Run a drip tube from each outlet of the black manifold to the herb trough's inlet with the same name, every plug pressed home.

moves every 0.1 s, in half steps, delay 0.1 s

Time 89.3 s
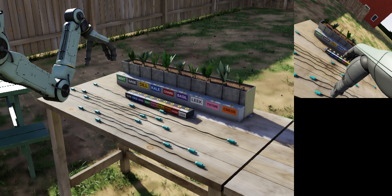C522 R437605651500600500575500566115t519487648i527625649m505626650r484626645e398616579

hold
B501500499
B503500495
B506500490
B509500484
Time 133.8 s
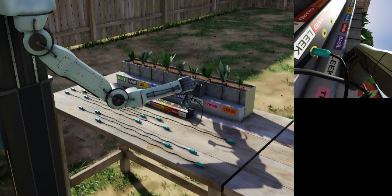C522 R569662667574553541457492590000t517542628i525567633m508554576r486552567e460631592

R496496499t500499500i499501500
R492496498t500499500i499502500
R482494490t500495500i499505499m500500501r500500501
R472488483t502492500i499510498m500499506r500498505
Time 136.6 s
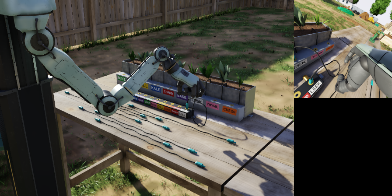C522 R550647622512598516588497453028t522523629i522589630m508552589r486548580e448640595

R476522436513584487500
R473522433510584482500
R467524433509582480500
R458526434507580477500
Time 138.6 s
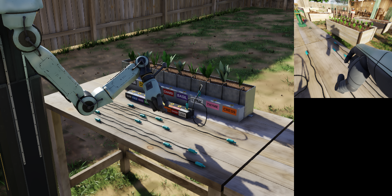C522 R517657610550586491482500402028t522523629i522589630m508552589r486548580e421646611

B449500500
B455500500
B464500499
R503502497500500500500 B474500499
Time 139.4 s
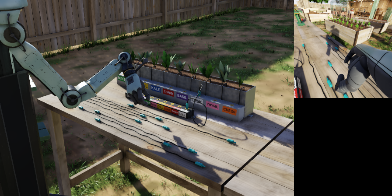C522 R497657629551586490482500402028t522523629i522589630m508552589r486548580e399646632

hold
hold
R504514508
R512534514
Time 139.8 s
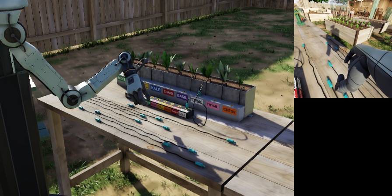C522 R497657629551586490482500402028t522523629i522589630m508552589r486548580e400646632

R519554521500498500500
R521564526
R518556523500498500500
R513538517
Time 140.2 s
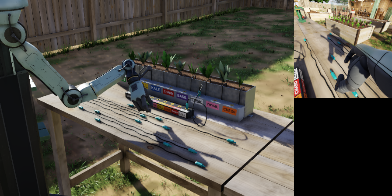C522 R501670634550586491482499402028t522523629i522589630m508552589r486548580e400646633

R508520509
hold
hold
hold
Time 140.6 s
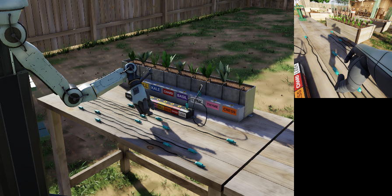C522 R503674636551586491483500401028t522523629i522589630m508552589r486548580e401645634

R524526497500498500500t500501500i500499500
R544550495t501504500i501495500
R536548493
R520532492t500505500i500495500
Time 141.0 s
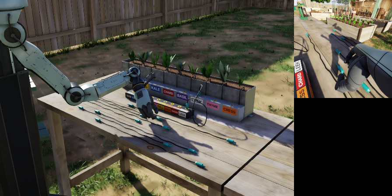C522 R509680635551586491484499401025t522526629i522586630m508552589r486548580e403643634

R506516494501498498500i500495500
R499506496t500503500
Rt500502500i500495500
R501506498t500503500i500496500
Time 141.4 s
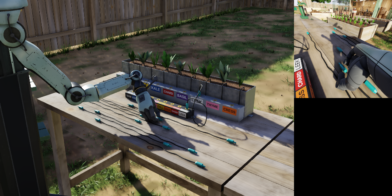C522 R510683634551585492484500401017t522530629i523581630m508552589r486548580e404642634

Rt500503500i501495500
Rt500503500i501495500
Rt500503500i501496501
Rt500504500i500496501
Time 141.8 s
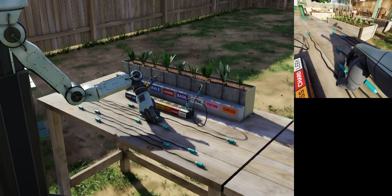C522 R510683634551586492484500401011t522534629i524575630m508552589r486548579e405642634

Rt500504500i500495500
R501502498t500504500i501494500
Rt500499500i501494500
Rt500500499i500498499
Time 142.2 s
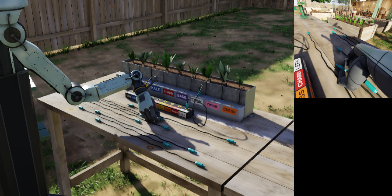C522 R510683634551586491484499401004t522537629i525569631m508552589r486548580e405642634

Rt501506497i501494496m500500498r500501498
Rt501512495i502491494m500500496r500500496
Rt501512496i502490495
Rt501511496m500500496r500500496
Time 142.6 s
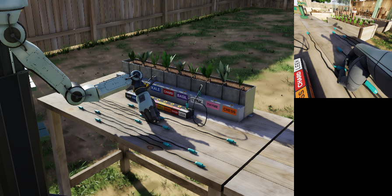C522 R510683634551586492484500401001t523539628i525566630m508552586r486548577e405642634

Ri501490495m500500496r500500497
R500502500t501511496m500500496r500500497
R500496500i502489494m500500496r500501497
R499490497
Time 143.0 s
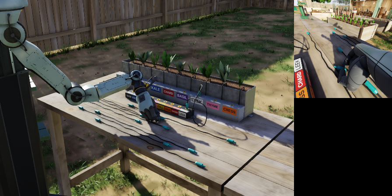C522 R510683634551586492484500401000t522540628i525567631m508552581r486548573e404643634

R496482494t501510496i502490495m500500496r500501497
R492482493t501506498i502493497r500501497
R490496491t500505498i501494497m500501497r500501497
R491508489t501505498r500501498
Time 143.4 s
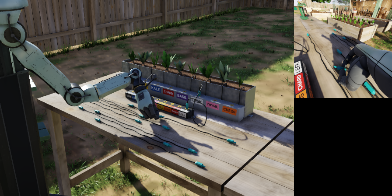C522 R509680633551585492485500401000t522540629i525566631m508552577r486550569e404643633

R494514494m500501499r500502499
R499514497
R500516500
R500514500
